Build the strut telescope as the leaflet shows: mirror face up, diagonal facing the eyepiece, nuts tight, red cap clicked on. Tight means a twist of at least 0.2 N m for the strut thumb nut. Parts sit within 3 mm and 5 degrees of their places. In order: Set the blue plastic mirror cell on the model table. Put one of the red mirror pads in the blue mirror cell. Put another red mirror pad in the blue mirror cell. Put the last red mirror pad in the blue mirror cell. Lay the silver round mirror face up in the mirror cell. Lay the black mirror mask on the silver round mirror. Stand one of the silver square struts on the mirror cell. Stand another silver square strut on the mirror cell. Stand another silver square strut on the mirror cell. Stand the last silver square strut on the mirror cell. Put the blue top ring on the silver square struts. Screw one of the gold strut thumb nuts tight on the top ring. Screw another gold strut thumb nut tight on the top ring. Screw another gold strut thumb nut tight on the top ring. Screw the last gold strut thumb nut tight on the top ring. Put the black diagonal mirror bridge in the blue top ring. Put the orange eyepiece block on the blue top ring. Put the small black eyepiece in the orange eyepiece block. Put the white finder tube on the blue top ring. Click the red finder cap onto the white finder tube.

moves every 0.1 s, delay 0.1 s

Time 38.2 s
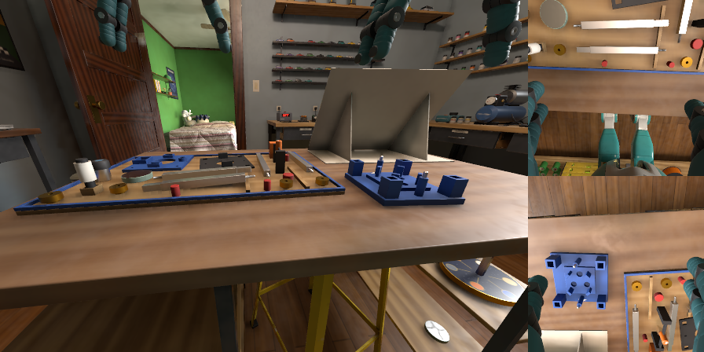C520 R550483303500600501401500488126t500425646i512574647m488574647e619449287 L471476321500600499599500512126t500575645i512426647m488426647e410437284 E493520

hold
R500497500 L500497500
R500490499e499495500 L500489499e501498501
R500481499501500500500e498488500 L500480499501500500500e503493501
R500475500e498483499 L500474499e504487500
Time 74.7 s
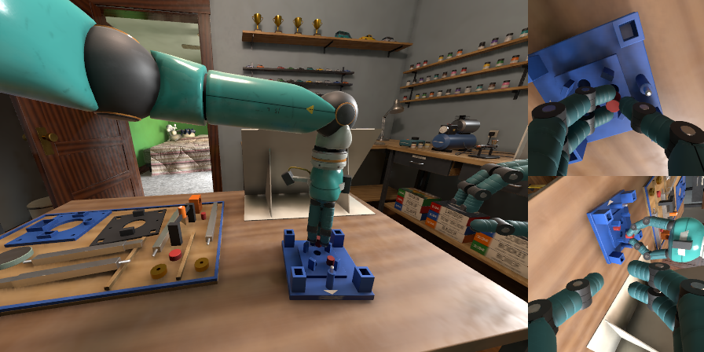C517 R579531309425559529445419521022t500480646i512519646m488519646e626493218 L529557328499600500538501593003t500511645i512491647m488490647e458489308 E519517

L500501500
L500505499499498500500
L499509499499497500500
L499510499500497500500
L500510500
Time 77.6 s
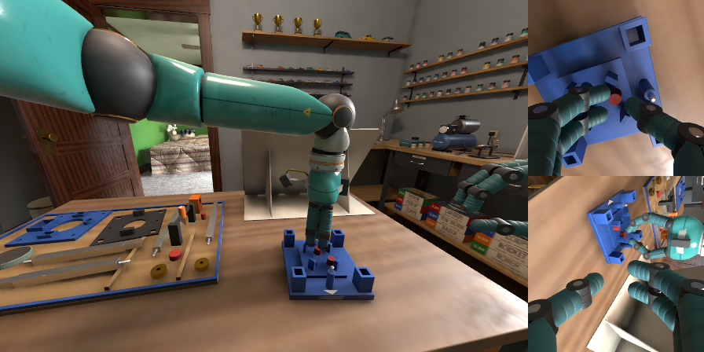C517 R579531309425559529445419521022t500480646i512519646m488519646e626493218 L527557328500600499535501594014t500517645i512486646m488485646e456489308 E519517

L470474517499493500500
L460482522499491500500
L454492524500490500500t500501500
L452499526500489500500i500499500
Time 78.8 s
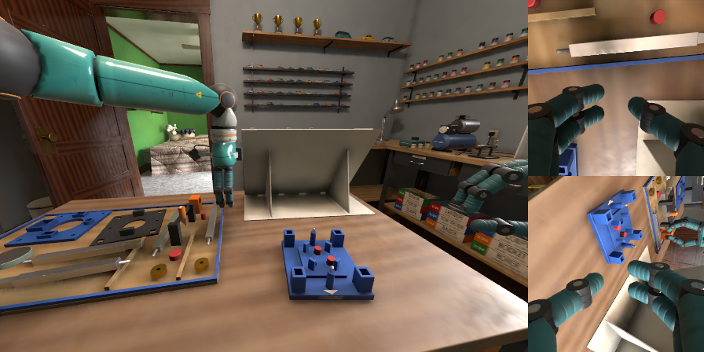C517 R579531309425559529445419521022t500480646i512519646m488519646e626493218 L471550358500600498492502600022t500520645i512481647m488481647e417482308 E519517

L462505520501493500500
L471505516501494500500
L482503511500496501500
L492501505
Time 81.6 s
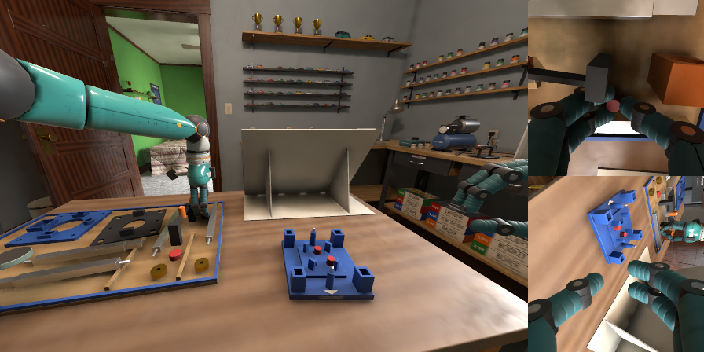C517 R579531309425559529445419521022t500480646i512519646m488519646e626493218 L455565366499600499485501599003t500511645i512490647m488491647e416489306 E519517

hold
L500493500
L503486498500499500500
L511485493501494500500
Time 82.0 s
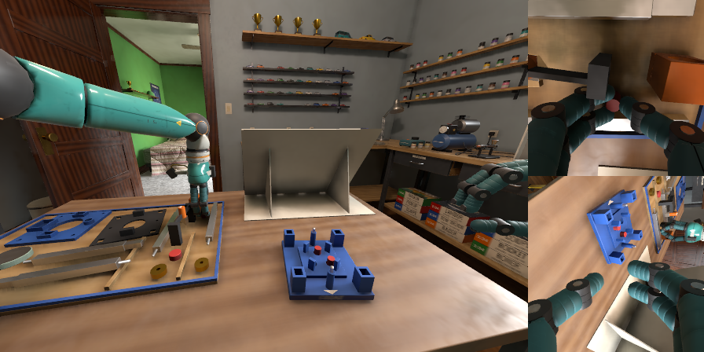C517 R579531310425559529445419521022t500480646i512519646m488519646e626493218 L455563366500600499485501599003t500511645i512491647m488491647e416488306 E519517

L520490485500489500500
L532492478500484500500
L541492472500480500500
L544493469500478500500e511496504
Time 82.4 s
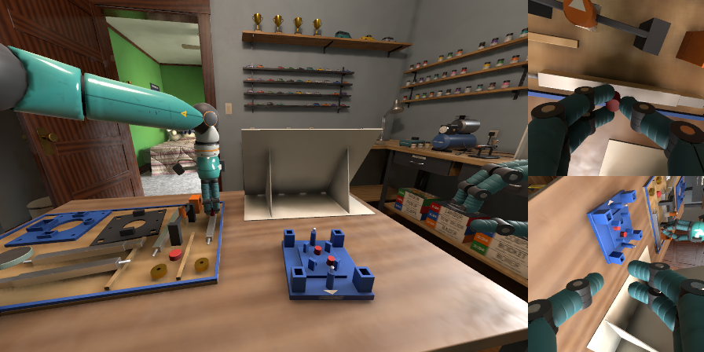C517 R579531310425559529445419521022t500480646i512519646m488519646e627493218 L466558359500600500467500594003t500511645i512491647m488491647e415486306 E519517

L544494468500477500500
L545494468500475500500
L545494469499473500500
L546495469499468500500
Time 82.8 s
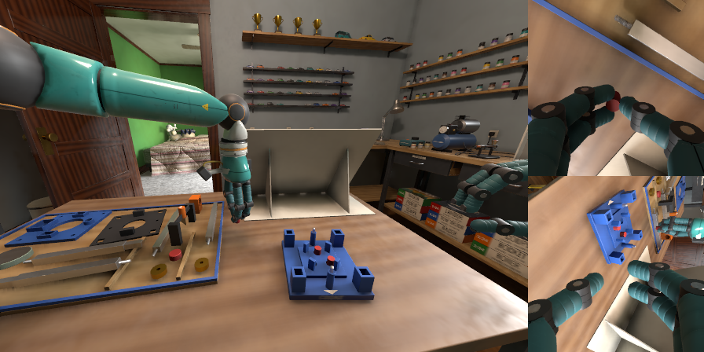C517 R579531309425559529445419521022t500480646i512519646m488519646e626493218 L485555345499600500436500577003t500511645i512491647m488491647e421485308 E519517

L545496469500465500500
L544500468500465500500
L544503468500466499500
L543506470500469499500
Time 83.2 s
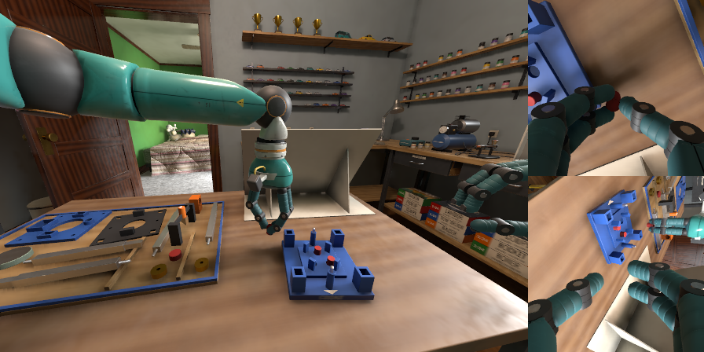C517 R579531309425559529445419521022t500480646i512519646m488519646e626493218 L505554332499600499407500536003t500511645i512491647m488491647e433488310 E519517

L540506472500473500500e534514496
L531505479501482500500e529539487
L520504486500487500500e523559477
L510504491499489500500e520555475
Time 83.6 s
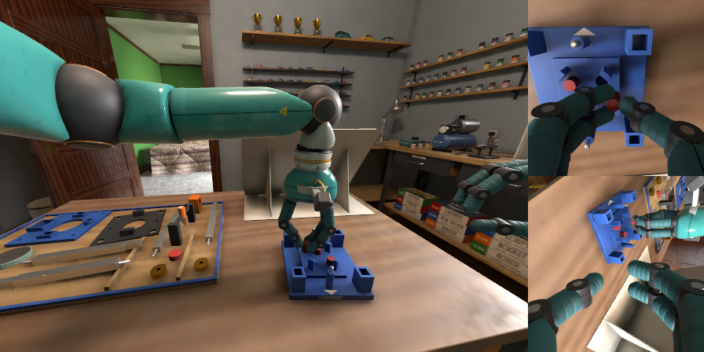C517 R579531309425559529445419521022t500480646i512519646m488519646e626493218 L521556321500600499400500503003t500511645i512491647m488491647e447497307 E519517

L506503495500492500500e514532482
Le506512492
L500500500
hold
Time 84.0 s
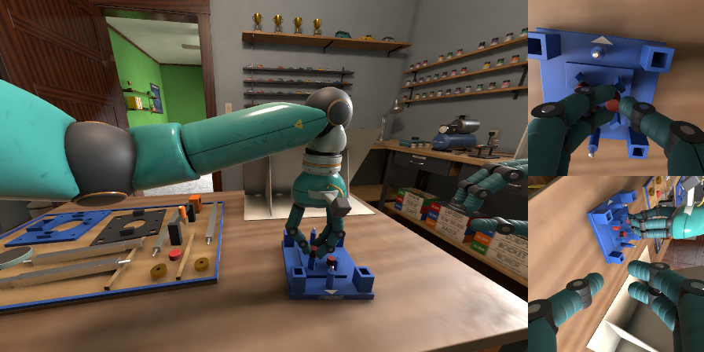C517 R579531310425559529445419521022t500480646i512519646m488519646e627493218 L523557320500600499400500493003t500511645i512491647m488491647e453512300 E519517

hold
L501503500500504500500
L502508501501508500500
L501510501501508500500
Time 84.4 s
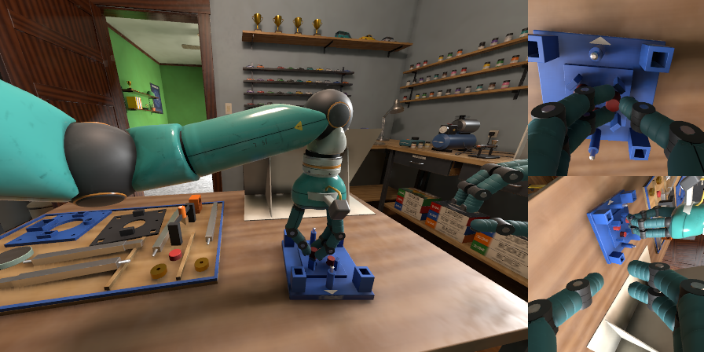C517 R579531309425559529445419521022t500480646i512519646m488519646e627493218 L523558320500600499400500498003t500511645i512491647m488491647e453512300 E519517

L500510500
L500509500
L500508500
L500505500
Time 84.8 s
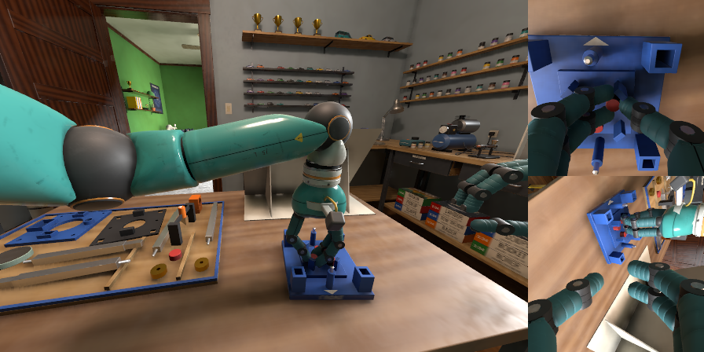C517 R579531309425559529445419521022t500480646i512519646m488519646e627493218 L523562320500600500400500503003t500511645i512491647m488491647e453513299 E519517

hold
hold
Lt500496498i500504498m500502499
Lt500499500i500501500m500501500
Lt500501500i500499500m500499500
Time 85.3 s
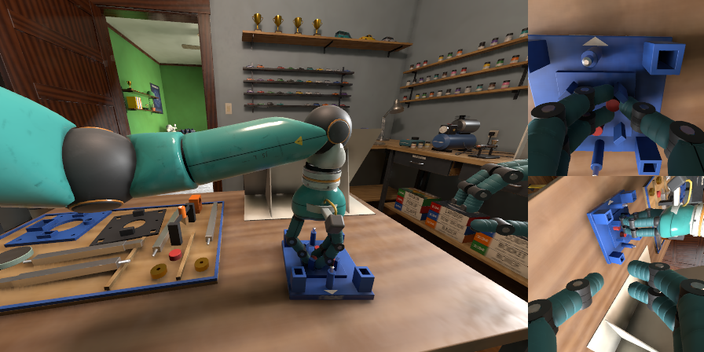C517 R579531309425559529445419521022t500480646i512519646m488519646e627493218 L523563320500600500400500503004t500511645i512491647m488491647e453514299 E519517

Lt500502500i500497500m500497500
L500501500t500503500i500496500m500496500
Lt500505500i500494500m500494500
Lt500505500i500494500m500494500
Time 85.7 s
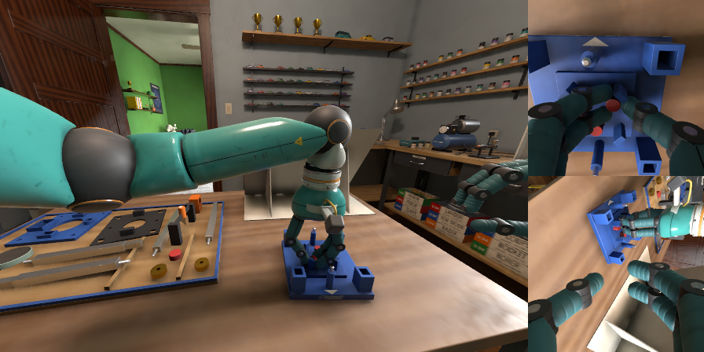C517 R579531309425559529445419521022t500480646i512519646m488519646e627493218 L523563320500600500400500503008t500514646i512488647m488489647e453514299 E519517

Lt500505500
Li500494501
L502500500t500499500
L503498500i500494501
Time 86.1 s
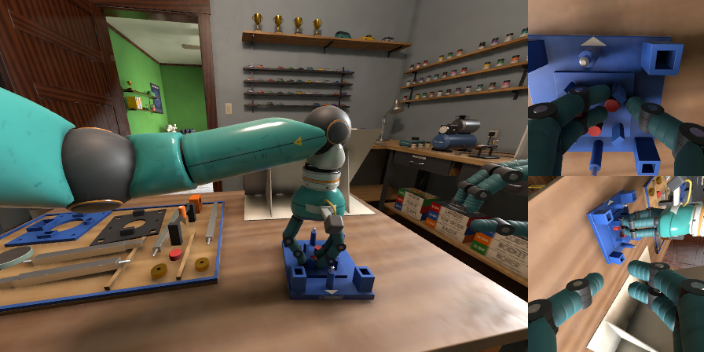C517 R579531309425559529445419521022t500480646i512519646m488519646e627493218 L523563320500600500400500503016t500519646i512487646m488485646e453514299 E519517

L503491499
L501485499t500506500i500486501m500493500
L497482500500501500500t500515500i500478500m500486500
L488482501499503500500t500522500i500478500m500479500
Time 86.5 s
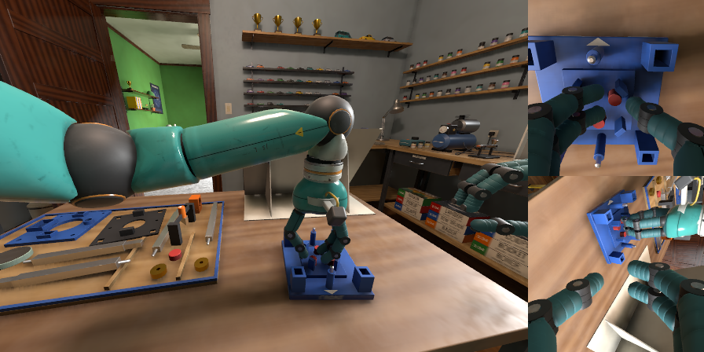C517 R579531309425559529445419521022t500480646i512519646m488519646e627493218 L523559320500600500400500503024t500520646i512478647m488481647e453513300 E519517

L475481502500507500500t500520500i500483500m500480500
L463480502500511501500
L457478502500513500500e458486510
L453479502499514500500e450473512
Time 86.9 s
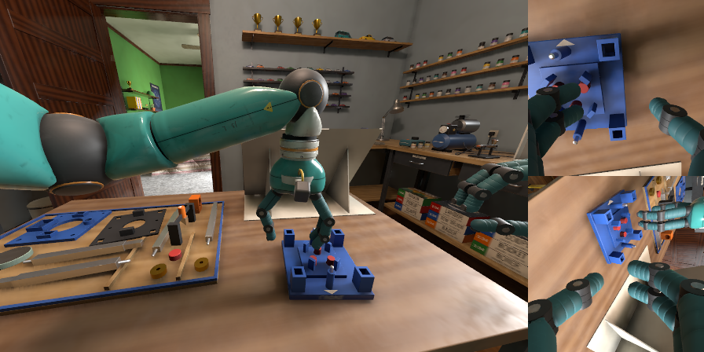C517 R579531309425559529445419521022t500480646i512519646m488519646e627493218 L511550320500600500401500516065t500541646i512459647m488460647e444510302 E519517

L451481502499515500500e446463510
L450485502499516501500e447467503
L452492502499517501500e452480495
L454499501499518500500
